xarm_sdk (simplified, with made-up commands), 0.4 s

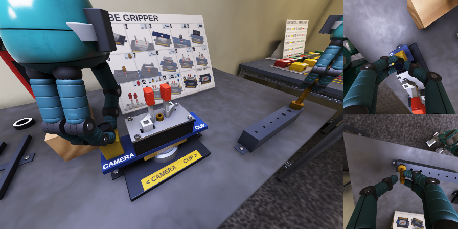R 478 -359 119, 1 -1 -100, -70 71 -1, 10, tips 0 -15 145, 12 13 147, -12 13 147. L 320 99 114, -7 0 -100, 100 -6 -7, 10, tips 0 14 144, 12 -14 146, -12 -14 145. Base. Head 0 38. Camera 195 0 236, 79 0 -61, 0 -100 0
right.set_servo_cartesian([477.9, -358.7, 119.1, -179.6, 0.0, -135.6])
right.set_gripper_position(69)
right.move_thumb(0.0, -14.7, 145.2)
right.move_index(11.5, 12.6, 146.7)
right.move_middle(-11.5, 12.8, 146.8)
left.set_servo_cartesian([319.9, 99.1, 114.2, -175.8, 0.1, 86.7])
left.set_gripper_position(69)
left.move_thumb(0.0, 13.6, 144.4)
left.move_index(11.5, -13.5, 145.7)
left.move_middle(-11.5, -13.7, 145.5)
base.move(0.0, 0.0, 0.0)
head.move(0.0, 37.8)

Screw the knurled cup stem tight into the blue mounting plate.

right.set_servo_cartesian([478.0, -358.6, 119.2, -179.6, 0.0, -135.6])
right.set_gripper_position(0)
right.move_thumb(0.0, -10.4, 146.2)
right.move_index(11.5, 7.3, 146.4)
right.move_middle(-11.5, 5.8, 146.8)
left.set_servo_cartesian([319.9, 99.1, 113.6, -175.8, 0.1, 86.7])
left.set_gripper_position(0)
left.move_thumb(0.0, -11.6, 130.4)
left.move_index(11.5, 9.4, 134.7)
left.move_middle(-11.5, 9.3, 134.5)
head.move(0.1, 37.8)
